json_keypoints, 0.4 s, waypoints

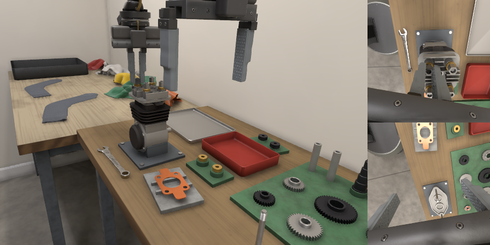R 442 -298 267, 0 0 -100, 100 6 0, 110. L 454 19 201, 0 0 -100, 98 -20 0, 12. Base. Camera 235 -590 339, 47 80 -37, 87 -49 3
{"right": {"points": [442.0, -298.6, 387.0, 377.5, -302.3, 266.8, 507.2, -294.4, 267.1]}, "left": {"points": [454.0, 19.5, 320.7, 469.5, 16.1, 200.7, 438.1, 22.6, 200.7]}, "base": [0.0, 0.0, 0.000]}

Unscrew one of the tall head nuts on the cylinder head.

{"right": {"points": [441.9, -299.0, 386.6, 377.3, -302.7, 266.4, 507.1, -294.7, 266.7]}, "left": {"points": [454.0, 19.3, 320.4, 461.3, 26.0, 200.4, 446.6, 12.4, 200.5]}, "base": [-0.1, 0.0, 0.000]}
